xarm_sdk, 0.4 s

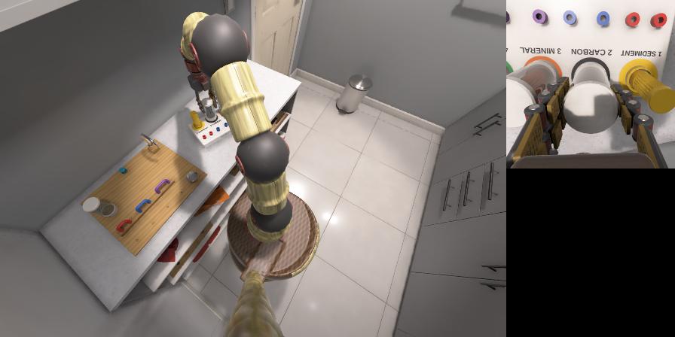R 591 -316 126, 0 0 -100, 25 97 0, 54. Base. Camera 12 136 795, 25 -38 -89, -83 -55 0
arm.set_servo_cartesian([590.8, -316.1, 126.4, -179.9, 0.0, 165.5])
arm.set_gripper_position(348)
base.move(0.0, 0.0, 0.0)

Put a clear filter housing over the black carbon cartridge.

arm.set_servo_cartesian([590.7, -317.1, 124.3, -179.9, -0.1, 165.4])
arm.set_gripper_position(433)
base.move(0.0, -0.1, 0.0)
